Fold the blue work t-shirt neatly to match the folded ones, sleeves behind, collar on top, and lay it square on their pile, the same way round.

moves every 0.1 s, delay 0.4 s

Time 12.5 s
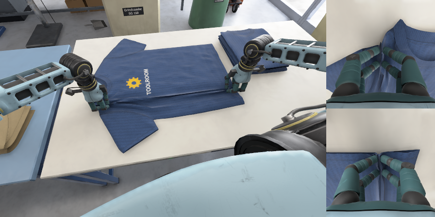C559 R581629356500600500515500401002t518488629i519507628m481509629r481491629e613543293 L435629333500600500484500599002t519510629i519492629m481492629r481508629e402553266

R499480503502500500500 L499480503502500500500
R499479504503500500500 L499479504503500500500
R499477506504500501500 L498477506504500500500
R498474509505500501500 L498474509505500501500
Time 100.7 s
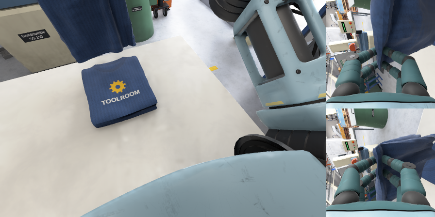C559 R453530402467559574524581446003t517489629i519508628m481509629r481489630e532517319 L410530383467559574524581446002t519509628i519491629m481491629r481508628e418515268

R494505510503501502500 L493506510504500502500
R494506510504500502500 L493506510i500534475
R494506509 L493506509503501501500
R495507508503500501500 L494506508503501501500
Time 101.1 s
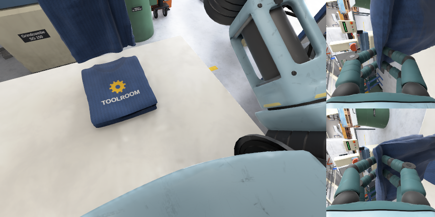C559 R451531405467557575523582448003t517489629i519508628m481509629r481489630e530518319 L409531385467557575523582448002t519509628i519491629m481491629r481508628e419517269

R495506506503500502500 L495506506503501502500
R496507504 L496508504503500502500
R497508502 L497508502
R498509501502501501500 L498509501
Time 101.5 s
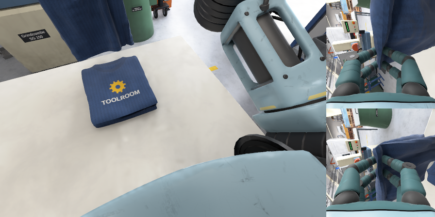C559 R449534409466554577522584451003t517489630i519508628m481509629r481489630e524522318 L406533389466554577522584451002t519509628i519491629m481491629r481508628e422521272

R499511500 L498511500
R499513499 L498513500501500500500
R500514499 L498514499
R500515499 L499515499
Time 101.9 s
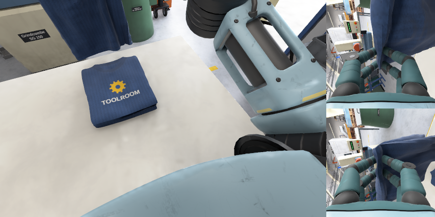C559 R447536411465552578521585452003t517489630i519508628m481509629r481489630e523524317 L404535392466552578521586453002t519509628i519491629m481491629r481508628e422522273

R500515499 L499515498501501501500
R500515499501500501500 L500515498
R500514498 L499514498
R500513498 L500513498
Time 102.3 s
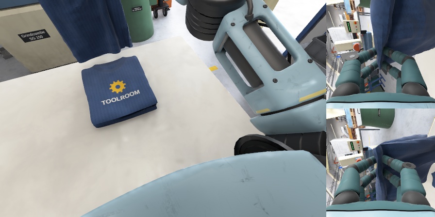C559 R446540412466551579520586453003t517489630i519508628m481509629r481489630e523526318 L403540392465551579521586453002t519509628i519491629m481491629r481508628e421524273

R501511498 L500511498
R501509498 L500509498
R502506497 L500506497
R502504495 L501504495
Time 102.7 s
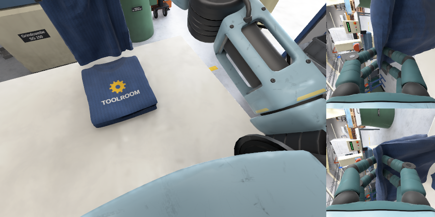C559 R446545412466550579520586454003t517489630i519508628m481509629r481489630e524527319 L403544393466550579520586454002t519509628i519491629m481491629r481508628e419525272

R504502492499500500500 L503502492
R505501490 L505501490500500500500
R506501487 L506501487499500500500
R507501485499500499500 L506501485498500499500
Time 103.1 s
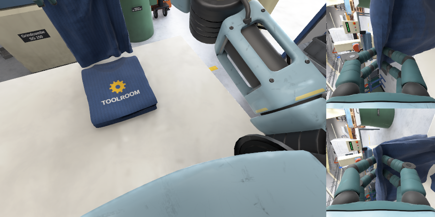C559 R446548412466550579520587454003t517489630i519508628m481509629r481489630e525528320 L403547393466550579520586454002t519509628i519491629m481491629r481508628e418526272

R508502484498500499500 L507501484
R508501483 L507501483498500499500
R508501482498500500500 L508501482
R508501482498501500500 L508501482498500499500
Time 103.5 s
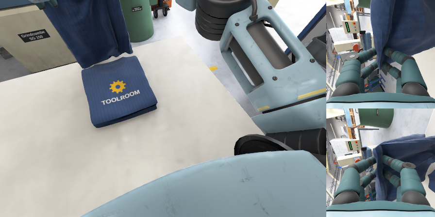C559 R447549410466551579520586453003t517489630i519508628m481509629r481489630e528527321 L404548391466550579520586454002t519509628i519491629m481491629r481508628e415524270

R508501482498501499500 L508501482
R508502482498500499500 L508502482498500499500
R508503483498500499500 L507502483
R508503483498500500500 L508503483498500500500
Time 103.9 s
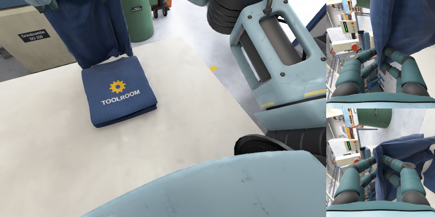C559 R449550405466552578521585452003t517489630i519508628m481509629r481489630e534524322 L405549386466552578521585452002t519509628i519491629m481491629r481508628e411522267

R509504483498500500500 L508504483498500500500
R509505482498500499500 L508505482498500499500
R509506482498500499500 L509506481498501499500
R509507481498500499500 L509506481498501499500
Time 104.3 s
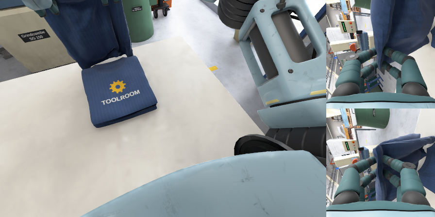C559 R451550399467554577522584450003t517489630i519508628m481509629r481489630e540522323 L408550380467554577522584451002t519509628i519491629m481491629r481508628e407519263

R508507482498500500500 L509506481
R508506482498500500500 L508506482498500499500
R508506484498501500500e507496499 L508506484
R507505485498501499500 L507506486498500500500
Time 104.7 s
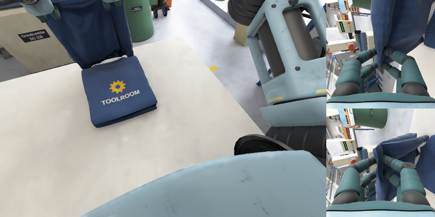C559 R453552395467556576522583449003t517489630i519508628m481509629r481489630e543521323 L410551376467556576523583449002t519509628i519491629m481491629r481508628e405518260

R506504488 L506504488498500500500
R505503490 L504503490
R504502494499500500500 L503501493
R502501496
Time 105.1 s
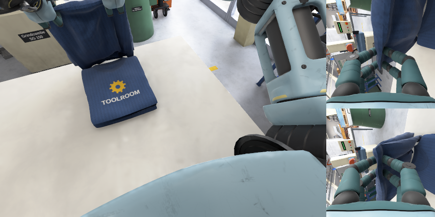C559 R456554390467557575523582447003t517489630i519508628m481509629r481489630e547520323 L413554370468557575523582448002t519509628i519491629m481491629r481508628e402517257

hold
hold
hold
hold
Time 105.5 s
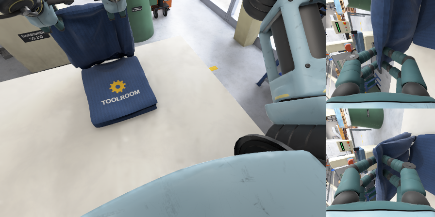C559 R457556387468558575523581446003t517489630i519508628m481509629r481489630e549519323 L414555368468559574523581446002t519509628i519491629m481491629r481508628e401516256

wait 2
R502500497 L502501497
R502502495 L502502496
R504504493 L503504494
R504505492499500500500 L504505492499500500500
R505506491 L505506490
R505507490 L506507489e499498497
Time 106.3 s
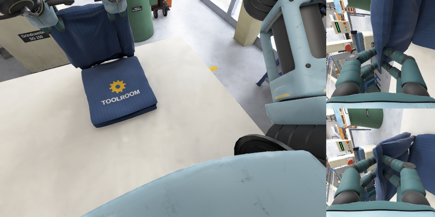C559 R458556386468559574523581446003t517489630i519508628m481509629r481489630e549519323 L414555367468559574523581446002t519509628i519491629m481491629r481508628e401516256

R506508488499500499500 L506508488499500499500e498498497
R506509487 L506509487
R507510487498501499500 L506510487499500499500
R507511486 L506510486
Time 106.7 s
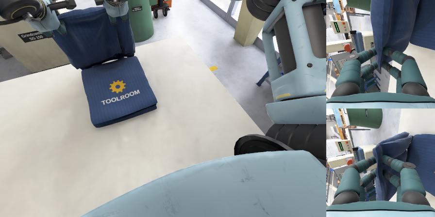C559 R459558384468559574523580445003t517489630i519508628m481509629r481489630e550519323 L416557365468559574524580446002t519509628i519491629m481491629r481508628e400516255

R507511486498500500500 L507511486498500500500
R507511486498500500500 L508511486
R507511485 L507511486498500500500
R507511485 L507511486
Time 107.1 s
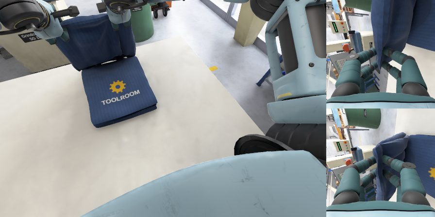C559 R461562380469561573524579444003t517489630i519508628m481509629r481489630e553519324 L417561361469560573524580445002t519509628i519491629m481491629r481508628e399516253

R507511486499500499500 L507511486498500499500
R507511487 L507511486
R506511487498500499500 L507511487
R506511487 L506511487
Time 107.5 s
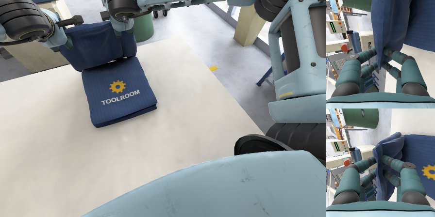C559 R463565376469562572524579443003t517489630i519508628m481509629r481489630e555520324 L419564357468561572525579444002t519509628i519491629m481491629r481508628e398516253

R506511487 L506511487499500500500
R506512487498500500500 L506512487
R507512487 L506512487498501499500
R507512487e502501500 L506512487
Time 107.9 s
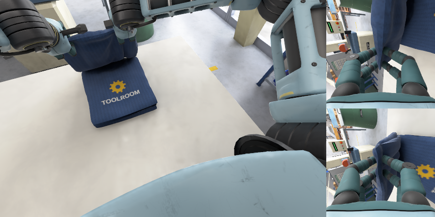C559 R465569372469563571525578442003t517489630i519508628m481509629r481489630e557521324 L422568353469563571525578443002t519509628i519491629m481491629r481508628e397516251

R507512487499501500500 L507512487
R506511487 L507512487499500500500
R506512487499500499500 L506513487499500500500
R506513487498500499500 L506513487
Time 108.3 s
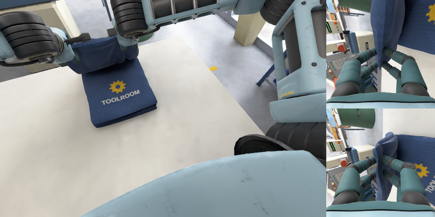C559 R466572369469564570525577441003t517489630i519508628m481509629r481489630e558522324 L423572350469564571526577442002t519509628i519491629m481491629r481508628e396517251

R506513487 L506513487499500499500
R506513487 L506513487
R507512487499500500500 L507513486498500499500
R507513487 L507513486
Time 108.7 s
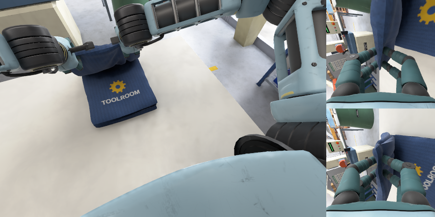C559 R468576365470565570526576441003t517489629i519508628m481510629r481489630e559522324 L425576346470565570526576441002t519509628i519491629m481491629r481508628e395518250

R507513486498500500500 L507512487e501501502
R506513487 L506512487499500500500e502500502
R506513487498501499500 L506512487e501501502
R506512487 L506513487498500500500
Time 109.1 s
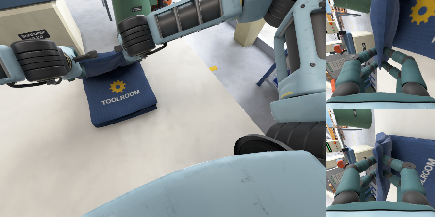C559 R470581361470566569526575440003t517489629i519508628m481510629r481489630e560523325 L427580342471566569527575440002t519509628i519491629m481491629r481508628e394519250

R506512487 L506513487
R506512487499500499500 L506513487498500499500
R506513486498500500500 L507513487
R507513486498500500500 L507513487
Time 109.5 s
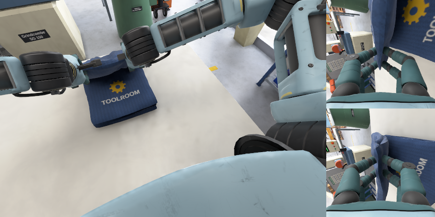C559 R472585357471567568526574438003t517489629i519508628m481510629r481490630e561524325 L429585338471566569527575439002t519509628i519491629m481491629r481508628e394519250

R507513487498500500500e501504501 L507513487499500500500
R507513487e499501500 L506513486498500500500
R506513487498500499500e499503501 L506512487
R506512487e498504501 L506512487498501499500
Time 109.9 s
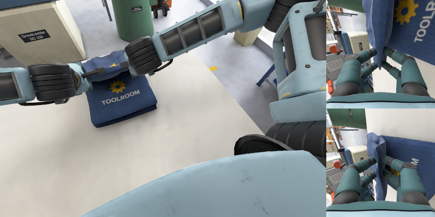C559 R474589353471568567527573437003t517489629i519508628m481510629r481490630e561526326 L431589334471568567527573438002t519509628i519491629m481491629r481508628e394520251

R506512487 L506512487
R506512488 L506512487
R506512488499500500500 L506512488499500500500
R505511488498500500500 L506511488499500500500
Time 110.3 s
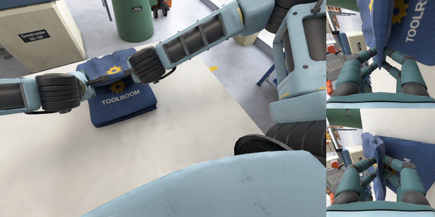C559 R476594349471569566528572436003t517489629i519508628m481510629r481490630e562527326 L433593330471569566528572437002t519509628i519492629m481491629r481508628e394522252

R506511488 L506511488
R506511488 L505511488499500500500
R506511488499501499500 L505511488499500499500
R505511487 L505511488
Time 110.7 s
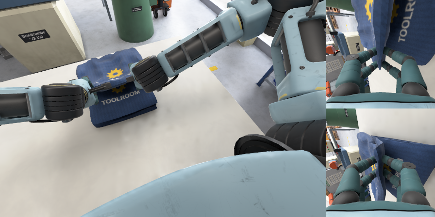C559 R478598345472570565528571436003t517489629i519508628m481510629r481490630e562529326 L435598326472570566528571436002t519509628i519492629m481491629r481508628e394524253

R505511488 L506511488
R505510488499500500500 L506510488499500500500
R505509489 L506510489
R505509490e499502501 L505508490499500500500
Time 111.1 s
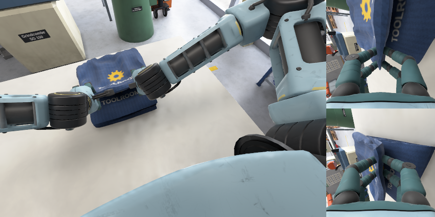C559 R479601342472571564528570435003t517489629i519508628m481510629r481490630e561530327 L436601323472571565528571435002t519509628i519492629m481491629r481508628e393525253

R504507492 L504507492
R503505493 L503505493
Ri500467476
L501501497
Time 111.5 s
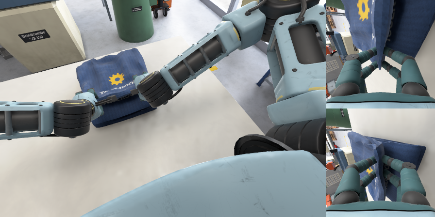C559 R481605339472572564528570434003t517489629i519508628m481510629r481490630e561532327 L438604320472571564529570435002t519509628i519492629m481491629r481508628e394527254

hold
hold
hold
hold
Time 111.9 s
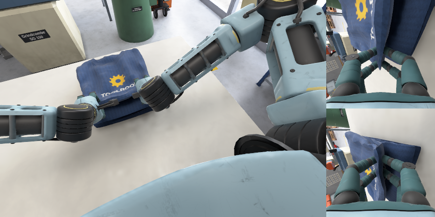C559 R481607337472572564528570434003t517489629i519508628m481510629r481490630e560532328 L438606318472572564529570434002t519509628i519492629m481491629r481508628e394528255

L500500499
R500500499
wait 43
R501500498 L501500498
R501501497 L501501497
R502503495 L502503495
R502504494 L502504494
R502505493501500500500 L502505493
R503506493 L503506492501500501500
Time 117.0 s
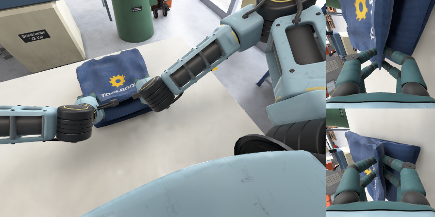C559 R481607337472572564528570434003t517489629i519508628m481510629r481490630e560533328 L438606318472572564529570434002t519509628i519492629m481491629r481508628e394528255

R503506492 L503506492
R503506492 L503506492
R502505492 L502505492
R502505492 L502505492
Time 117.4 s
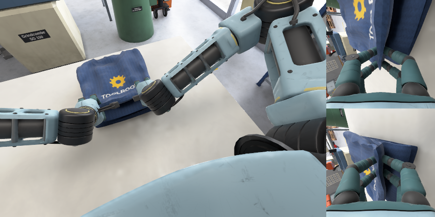C559 R482608336472572564528570434003t517489629i519508628m481510629r481490630e559533328 L439608317472572564529570435002t519509628i519492629m481491629r481508628e394529255

R502504493 L502504493
R502504493 L502504493
R502503493 L502504494
R502503493 L502503494
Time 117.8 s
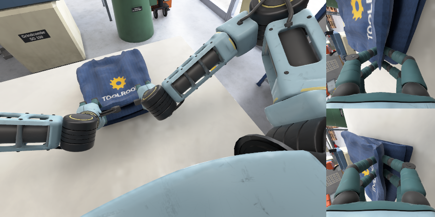C559 R483610333472571564528570435003t517489629i519508628m481510629r481490630e558535328 L439610314472571565528571435002t519509628i519492629m481491629r481508628e394530256

R502503494 L502503494
R502503494 L502503494
R502502494 L502503494
R502502495 L502502494
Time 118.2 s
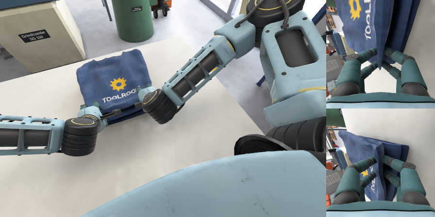C559 R483612331472571564529570435003t517489629i519508628m481510629r481490630e557536328 L440611313472571565528571435002t519509628i519492629m481491629r481508628e394531257

R501502495 L502501495
R501501496 L501501496
hold
hold
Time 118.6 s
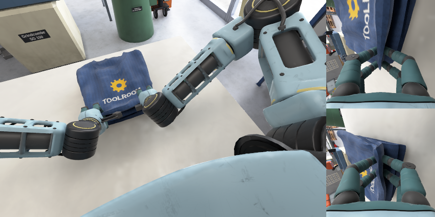C559 R484613330472571564529570435003t517489629i519508628m481510629r481490630e557537329 L440612311472571565528571435002t519509628i519492629m481491629r481508628e394532257

hold
hold
hold
hold
hold
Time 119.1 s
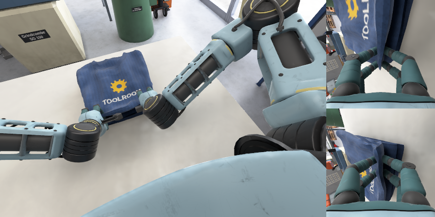C559 R484613329472571564529570435003t517489629i519508628m481510629r481490630e556538329 L441613310472571565528571435002t519509628i519492629m481491629r481508628e394532257

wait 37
L501499498
R501500498t501522487i500470479m500468478r500533477 Lt500480489i500531478m500531479r500470479
Rt501517491i500476486m500474485r500527484 Lt500484492i500526484m500526484r500474485
Rt501515493i500479489m500477488r500524487 L501499498t499486493i500524486m500524486r500477487
R501499498t501511495i500485493m500483492r500518491 Lt499490496i500518491m500518491r500483491
Rt501500499i500499499m500497498r500503498 L501499498499500499500t499501500i500502499m500503499r500498499
R501499498499500500500t501493501i500509502m500507501r500493501 Lt500508502i500491502m500492502r500509502
R501499498t501491501i500512502m500510501r500490501 L501499498t500511502i500488502m500489502r500512502
Rt501491502i500513502m500511502r500489501 Lt500511502i500486502m500487502r500513502
R501499498t500493501m500509501r500491501 L501499498499500500500i500491501
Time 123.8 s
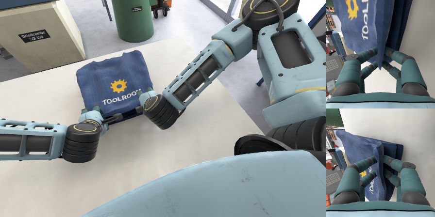C559 R484613329472571564529570435005t518488630i519509629m481510629r481489630e556538329 L441613310472571565528571435003t519510629i519491629m481490629r481509629e394532257

R501499498499500500500t500497500i500504500m500505500r500496500 Lm500495500r500505500
Rt500497500i500503500m500503500r500497500 L501499498t500502500i500497500m500496500r500503500
R501499498499500499500 L501499497499500500500m500498500
R501499497499500499500t500497500i500503500m500502500r500497500 L501499497499500499500t500502500i500497500m500497500r500502500
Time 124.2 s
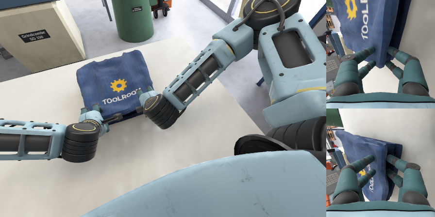C559 R484613328472572564529569434027t519479631i519521631m481521631r481479631e557538329 L441613310472572564529570434027t519522631i519479631m481480631r481521631e394532257

R501499496498500499500i500502500m500502500r500498500e498495499 L501499496498500499500t500502500m500498500r500502500
R502498495497500499500t500498500i500502500m500503500r500498500e501495499 L502498495497500499500t500503500i500498500m500498500r500503500
R502496493496500498500 L503497494496500498500t500502500r500502500
R503495492495500498500t500498500i500502500m500502500r500498500 L504495492495500498500t500502500i500498500m500498500r500502500
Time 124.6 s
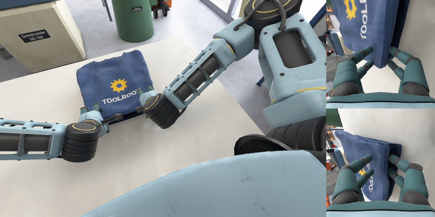C559 R484613328473573563529569433034t519475631i519525631m481524631r481475631e557537329 L441613309472572563529569434033t519525631i519475631m481475631r481525631e394532257

R504494491493500497500t500499500 L504494491493500497500
R504493490492500497500t500498500i500502500m500502500r500498500 L504493490492500497500t500502500i500498500m500498500r500502500e497489493
R505492489491500496500 L504492490491500496500e497489492
R504491489491500496500t500498500i500502500m500502500r500498500 L504492489491500496500i500498500m500498500r500502500e498489492
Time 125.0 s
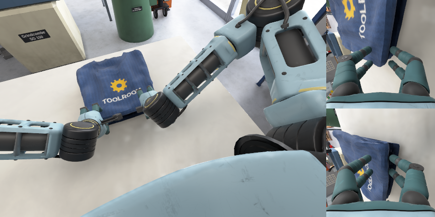C559 R485612327474575561530566431038t519473631i519527631m481527631r481473631e557536328 L442612308474575561530566431038t519527631i519473631m481473631r481527631e394531256

R504491490491500496500 L504491490491500496500t500501500
R504491491492500496500t500498500i500502500m500502500r500498500 L504491491491500496500t500502500i500498500m500498500r500502500
R503491493492500496500i500502500 L503490493492500496500i500498500m500498500
R502490495493500497500t500498500i500503500m500503500r500497500 L502490495493500497500t500502500i500497500m500497500r500503500
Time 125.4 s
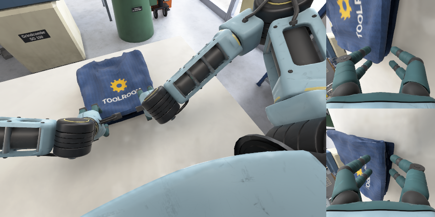C559 R486610324477581554532559426042t519471631i519529631m481529631r481471631e559534328 L443610305477581554532559426042t519529631i519472631m481472631r481529631e393529254

R502490498493500497500 L501490497493500497500t500502500
R502490499494500498500t500497500i500503500m500503500r500497500 L499490498494500497500t500503500i500497500m500497500r500503500
R504489501494500498500t500498500 L497488498494500497500
R506487502494500498500t500497500i500503500m500503500r500497500 L495487497494500498500t500503500i500497500m500497500r500503500
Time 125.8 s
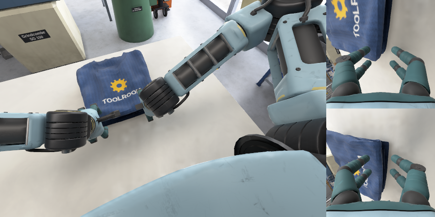C559 R487608321480587546535550421045t519469631i519530631m481530631r481470631e561532327 L444607302480586546534550421045t519531631i519470631m481470631r481530631e392526252

R508485503494500497500 L493486496494500498500
R510484504494500497500t500497500i500504500m500504500r500496500 L492485496495500498500t500503500i500496500m500496500r500504500
R511484505494500497500 L490484495495500497500
R512483505495501498500t500496500i500504500m500504500r500496500 L488483495495500497500t500504500i500496500m500496500r500504500
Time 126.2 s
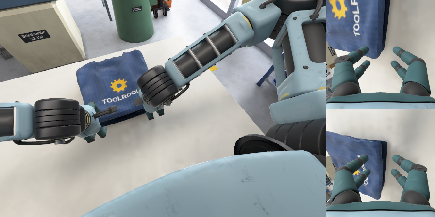C559 R488605321483590540536544417051t519467631i519533631m481533631r481467631e564530327 L444604301483590540536544417051t519534631i519467631m481467631r481533631e391524249

R514483506495501498500e518493492 L487482495494500498500
R515482506495500498500t500496500i500504500m500504500r500496500 L486482494494500498500t500504500i500496500m500496500r500504500
R516481507495500498500 L485482493494500498500
R517481507495500498500t500497500i500504500m500504500r500496500 L485482493495500498500t500503500i500496500m500496500r500504500
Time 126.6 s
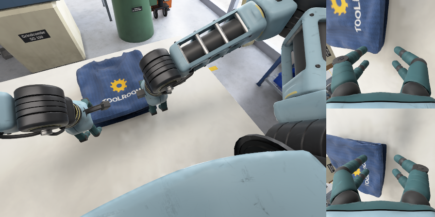C559 R492599323486593533537536414058t519463631i519537631m481537631r481463631e571528325 L440599300486593534537537415058t519537631i519463631m481463631r481537631e387522242

R517482507495500497500 L484481493495500498500
R517482507495500497500t500497500i500503500m500504500r500496500 L484481493495500498500t500503500i500496500m500496500r500503500
R517482507495500498500 L484482493495500498500
R517483507496500498500t500497500i500503500m500503500r500497500 L485483493496500498500t500503500i500497500m500497500r500503500
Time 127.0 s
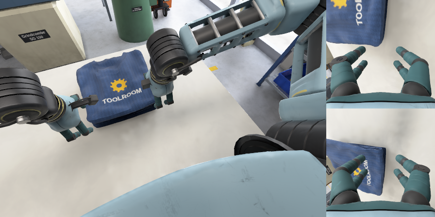C559 R496594324487595528538531413065t519459631i519540631m481540631r481460631e576527322 L436594298488595529538531413065t519541631i519460631m481460631r481540631e385522237

R516483507496500498500 L485484494496500499500
R516485506496500498500t500497500i500503500m500503500r500497500 L486485494496500499500t500503500i500497500m500497500r500503500
R514486506m500502500r500498500 L487486494496500499500t500502500i500498500m500498500e498498489
R513487505497500498500t500498500i500503500m500502500r500498500 L488487494497500499500t500502500i500498500m500498500r500503500e499497489
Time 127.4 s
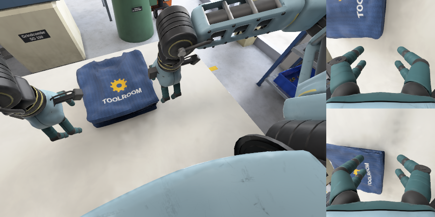C559 R501589327490597523538525411071t519456631i519543631m481544631r481456631e582527320 L431588296491597523538525411072t519544631i519456631m481456631r481543631e383522231

R512488504i500502500 L489488495497500499500r500502500
R511489504498500498500t500499500i500502500m500502500r500498500 L491489495i500498500m500498500r500502500
R509491503498500499500 L492491496498500499500
R507493503m500501500 L494493497
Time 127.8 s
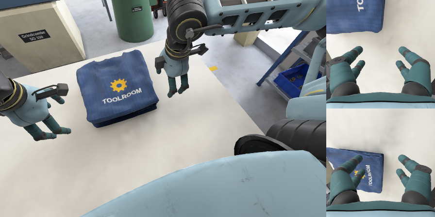C559 R507583329491598519539521410077t519453631i519546631m481546631r481454631e588527317 L426583294492598519539521410077t519547631i519454631m481454631r481546631e382522225

hold
hold
hold
hold
